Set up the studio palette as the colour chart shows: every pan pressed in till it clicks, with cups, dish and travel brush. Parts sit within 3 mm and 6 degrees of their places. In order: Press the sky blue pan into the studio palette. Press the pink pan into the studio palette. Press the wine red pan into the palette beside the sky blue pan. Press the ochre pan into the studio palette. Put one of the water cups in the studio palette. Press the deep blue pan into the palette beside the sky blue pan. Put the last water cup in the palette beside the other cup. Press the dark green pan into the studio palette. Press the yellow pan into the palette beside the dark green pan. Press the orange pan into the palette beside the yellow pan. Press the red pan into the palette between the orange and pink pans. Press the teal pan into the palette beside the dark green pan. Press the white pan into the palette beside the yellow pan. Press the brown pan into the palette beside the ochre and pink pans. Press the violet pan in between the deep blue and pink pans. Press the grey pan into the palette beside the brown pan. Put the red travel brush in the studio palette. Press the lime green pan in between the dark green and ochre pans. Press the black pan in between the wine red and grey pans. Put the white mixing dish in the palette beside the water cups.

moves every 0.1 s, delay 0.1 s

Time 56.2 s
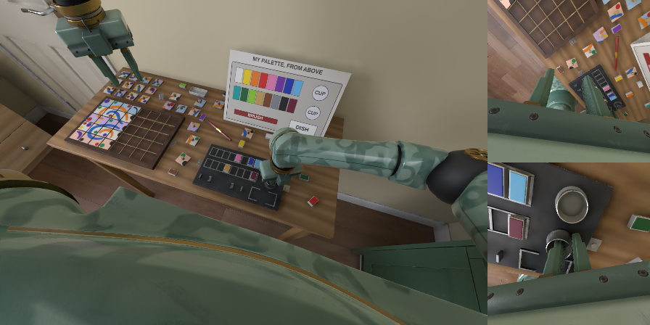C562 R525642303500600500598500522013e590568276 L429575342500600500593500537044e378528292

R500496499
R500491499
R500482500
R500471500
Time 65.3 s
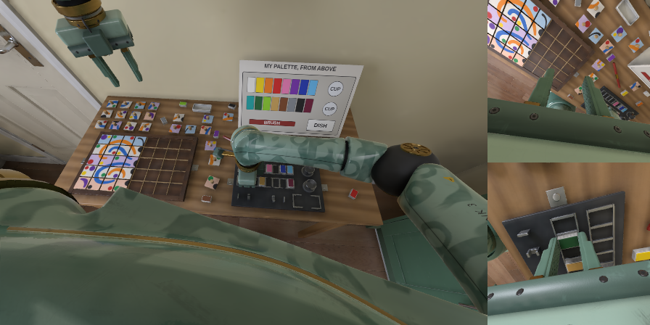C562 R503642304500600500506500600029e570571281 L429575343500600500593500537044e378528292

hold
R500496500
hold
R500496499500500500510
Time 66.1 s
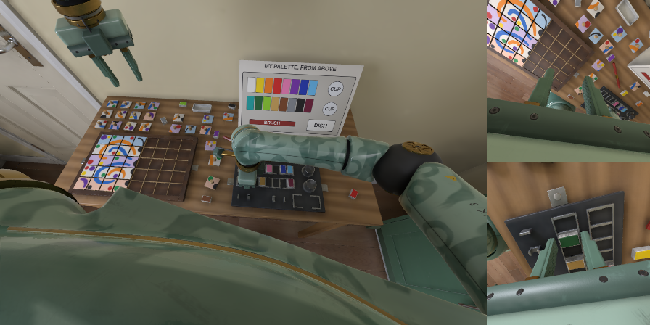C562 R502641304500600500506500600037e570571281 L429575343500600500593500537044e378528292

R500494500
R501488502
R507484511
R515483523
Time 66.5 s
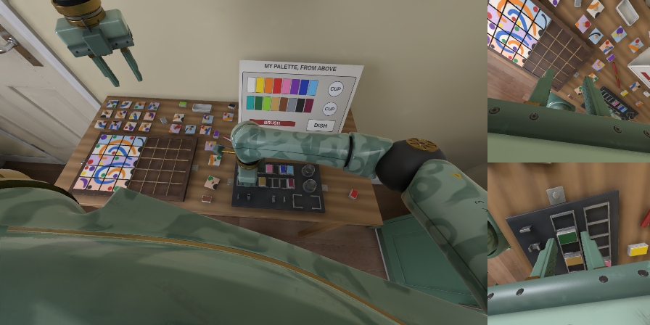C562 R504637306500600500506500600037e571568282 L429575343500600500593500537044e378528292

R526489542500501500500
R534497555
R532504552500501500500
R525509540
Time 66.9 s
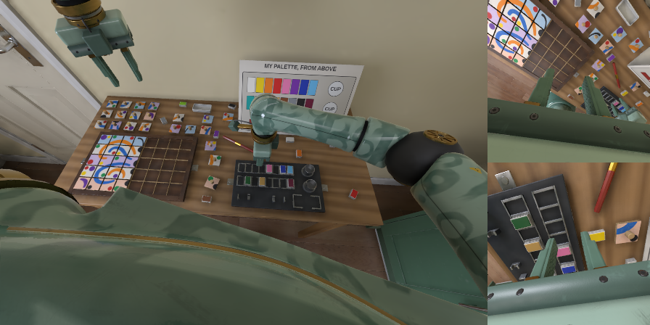C562 R516635326500600499507501600037e572565283 L429575343500600500593500537044e378528292

R515510523
R506507509
R501504501
hold
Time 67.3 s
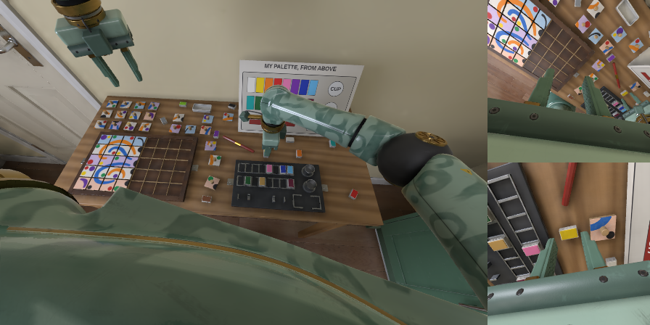C562 R520638333500600500507500600037e570566283 L429575343500600500593500537044e378528292

hold
R500500500
hold
R500501500500501500500
R500505499
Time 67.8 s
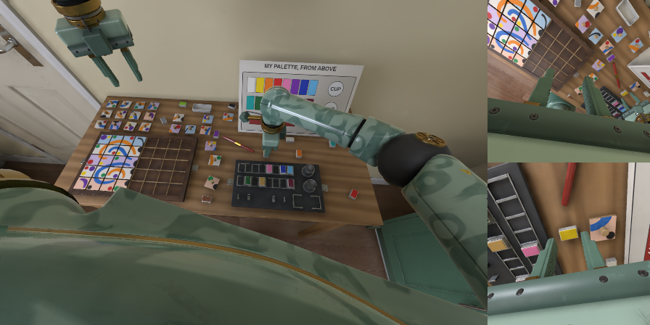C562 R520639333500600500508500600037e570567283 L429575343500600500593500537044e378528292

R500510499500501500500
R500512500
R500511500
R500508500
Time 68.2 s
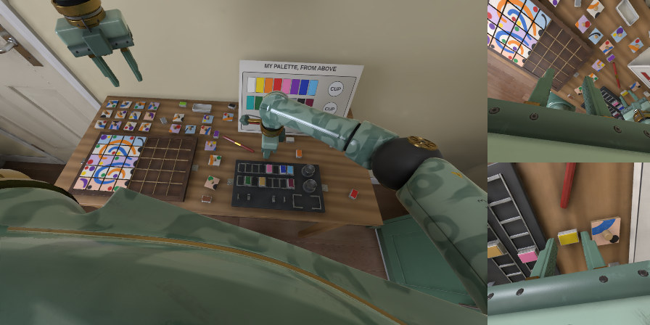C562 R520643332500600500509500600037e568569282 L429575343500600500593500537044e378528292

R500504500501500500463
hold
hold
hold
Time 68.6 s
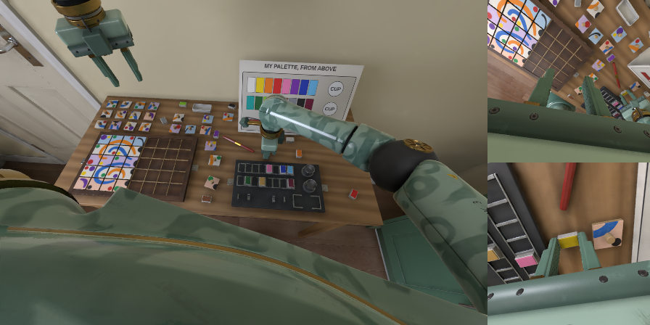C562 R520644333500600500509500600029e568570282 L429575343500600500593500537044e378528292

R500498500
R500490499
R498480498
R491473491
R482472481499499500500
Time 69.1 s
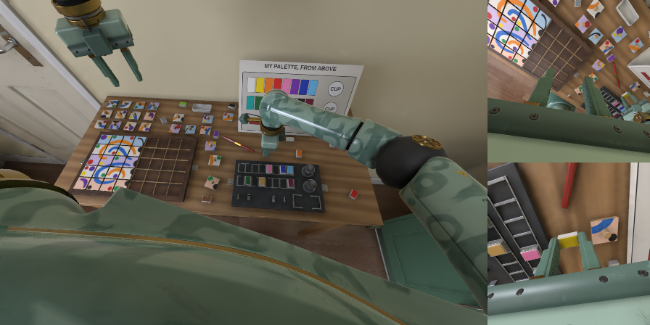C562 R519639332500600501509499600029e570568282 L429575343500600500593500537044e378528292

R470482470499498500500
R463495464499497500500
R470505471
R483510482500499500500
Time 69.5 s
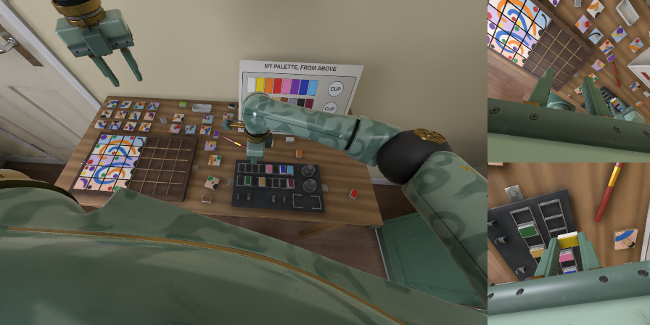C562 R505634318500600500506500600029e568566284 L429575343500600500593500537044e378528292

R492510492
R498509497
hold
hold
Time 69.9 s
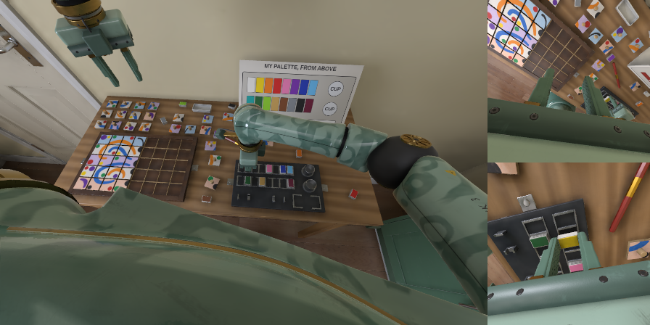C562 R503637316500600500505500600029e566568283 L429575343500600500593500537044e378528292

hold
R500506500
R500511500
R500512500
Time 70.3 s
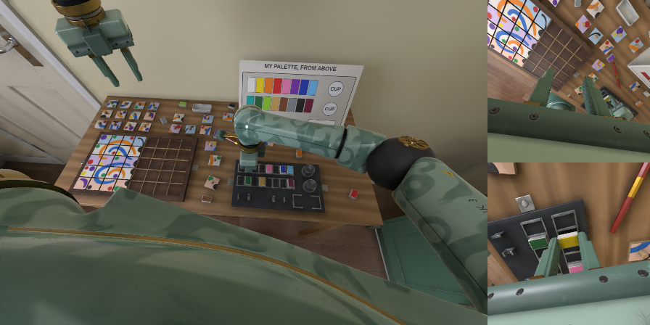C562 R503639316500600500506500600029e566569283 L429575343500600500593500537044e378528292

R500511500
R500510499
R500509500
R500504500
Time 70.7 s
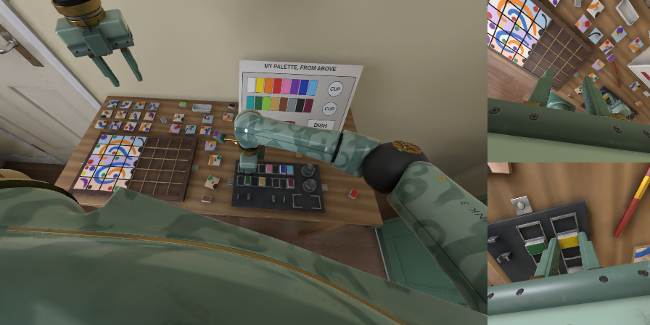C562 R503642317500600500505500600029e565571282 L429575343500600500593500537044e378529293

R500498500
R500497500
hold
hold
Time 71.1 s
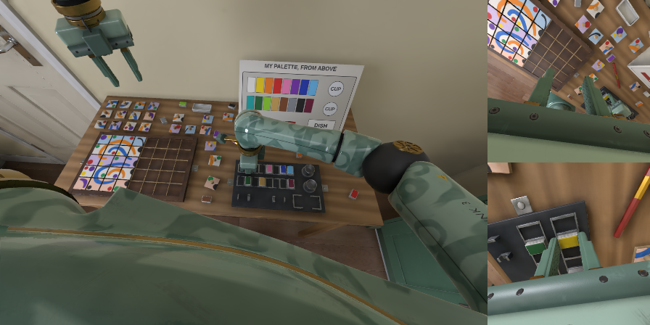C562 R503642316500600500505500600029e565571281 L429575342500600500593500537044e378528292

hold
R500497500501500500510
R500497500501500500508
hold
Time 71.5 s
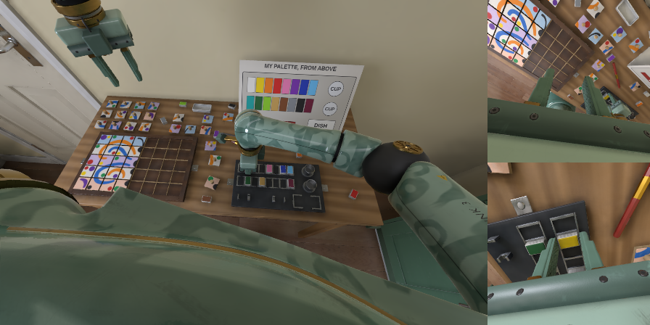C562 R503641316499600500505500600039e565571281 L429575343500600500593500537044e378528292

hold
R500499500
R500494500
R502488500
R510484502500501500500
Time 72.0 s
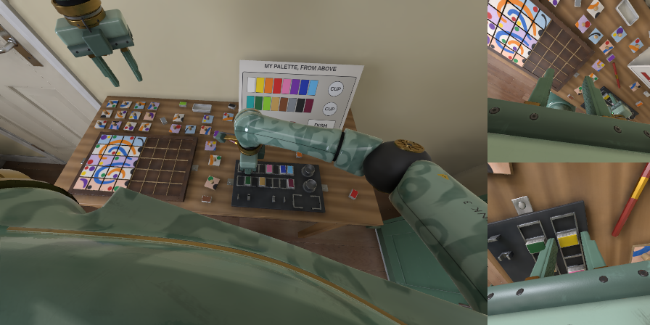C562 R503640316500600501505499600037e566570282 L429575343500600500593500537044e378528292

R520483506
R534488511
R547495515499501500500
R553499517
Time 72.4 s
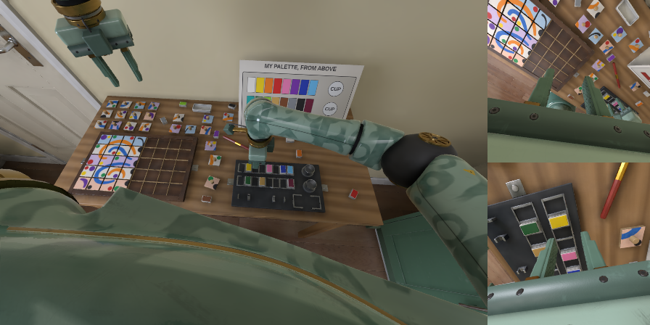C562 R514634320500600501506499600037e577566282 L429575343500600500593500537044e378528292

R555500518
R555500518500501499500
R553502517
R545506515500501500500
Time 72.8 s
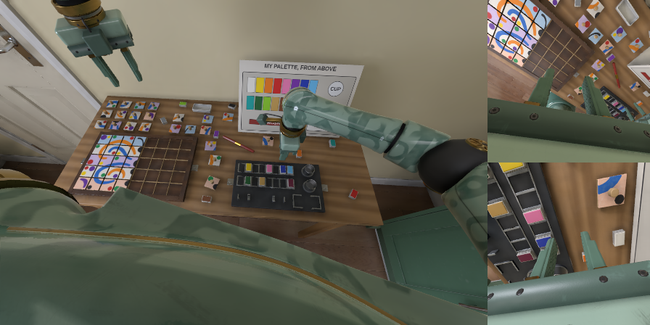C562 R538634328500600500508500600037e589564278 L429575343500600500593500537044e378528292

R534509510500501500500
R519509506
R507507502
R501504500
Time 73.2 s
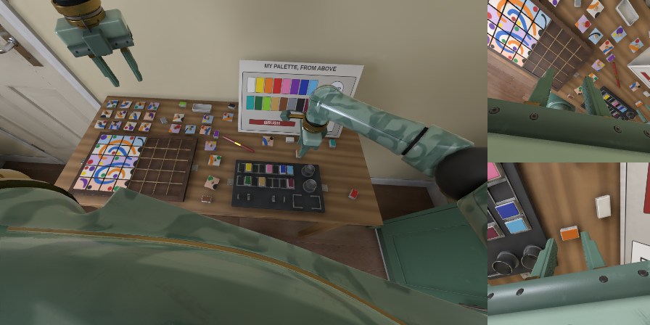C562 R550637333499600500509500600037e592566276 L429575343500600500593500537044e378528292

hold
hold
hold
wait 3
R499499500
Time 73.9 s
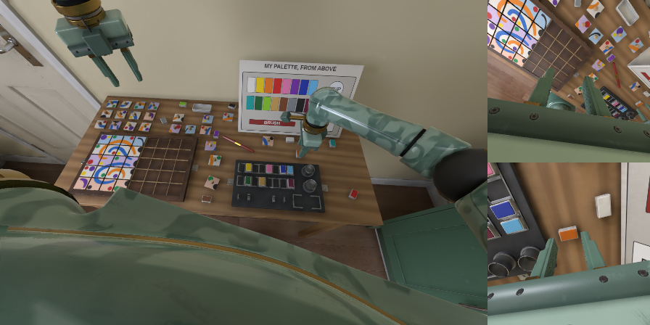C562 R550638333500600500509500600037e592566276 L429575343500600500593500537044e378528292

hold
hold
R500500499
R500501499
R500505499
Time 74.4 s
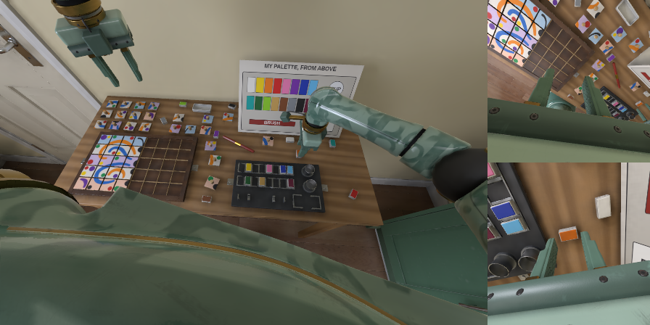C562 R550638333500600500509500600037e592566276 L429575343500600500593500537044e378528292

R500510499500501500500
R500513499
R500512499
R500508500
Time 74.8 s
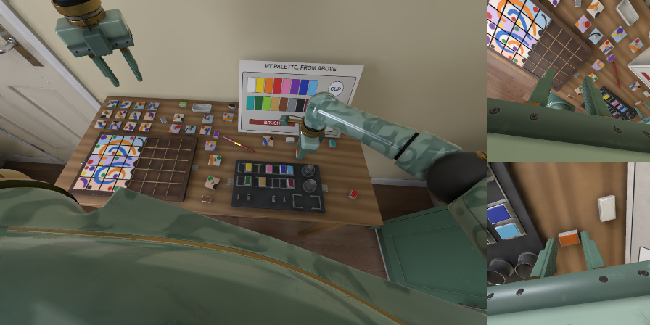C562 R550643332500600500510500600037e590569275 L429575343500600500593500537044e378528292

R501503500500500500463
hold
hold
R500500500
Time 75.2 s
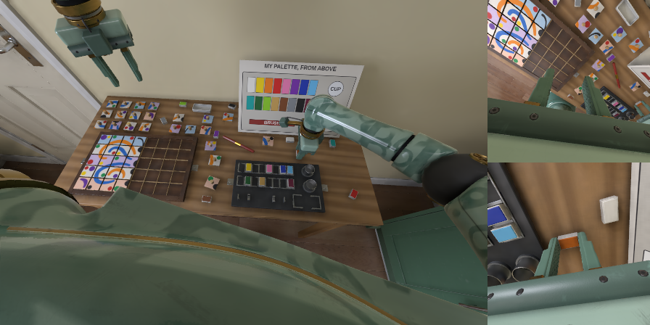C562 R550644332500600500510500600029e590569275 L429575343500600500593500537044e378528292

R500499500
R500490500
R498480499
R491473496
R480472491500499500500
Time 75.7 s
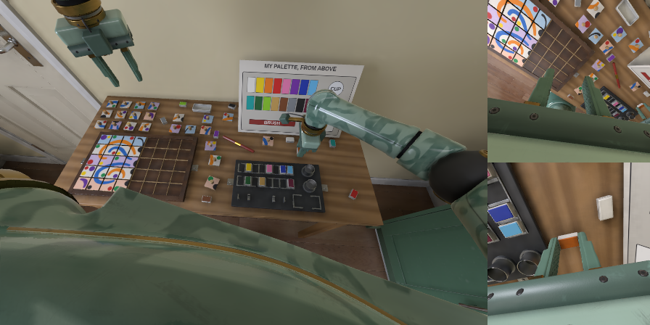C562 R548637332500600500510500600029e592566276 L429575343500600500593500537044e378528292

R465481486
R453492482500499500500
R446498479500498500500
R445500478
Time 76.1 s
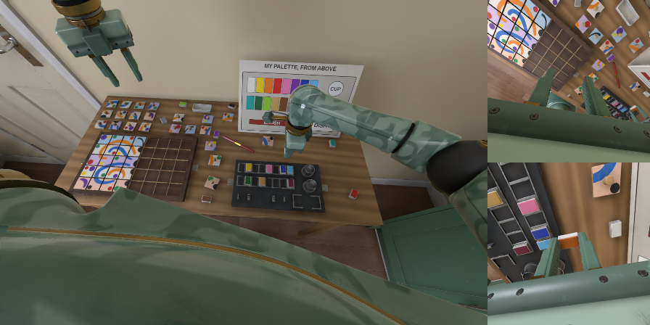C562 R530632324500600501508499600029e586565279 L429575343500600500593500537044e378528292

R448501479499498500500
R454502482
R467506487500499501500
R482510492
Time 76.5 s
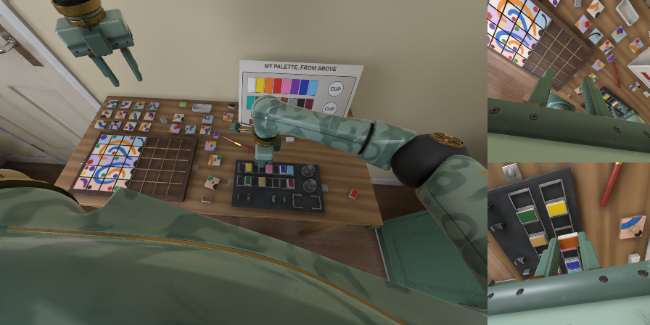C562 R511634317500600500505500600029e574566282 L429575343500600500593500537044e378528292

R493510496
R498507499
R500504500
hold
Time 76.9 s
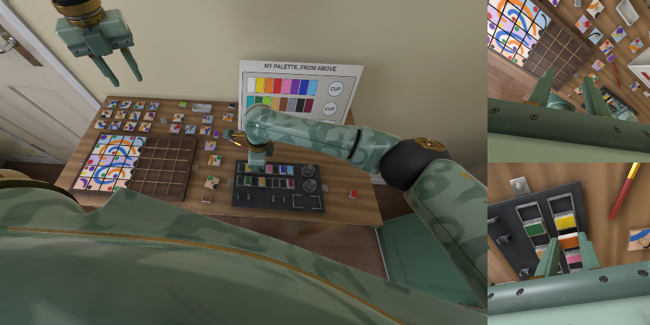C562 R509637316500600500505500600029e572569282 L429575343500600500593500537044e378528292

hold
hold
R500505500
R500511500
R500512499
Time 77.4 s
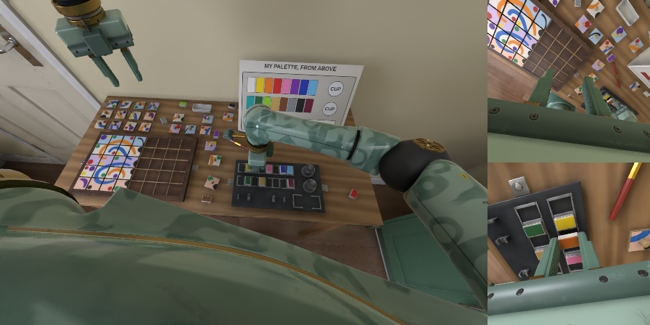C562 R509638316500600500505500600029e571569281 L429575343500600500593500537044e378528292

R500510500
R500510500
R500510499
R500504500
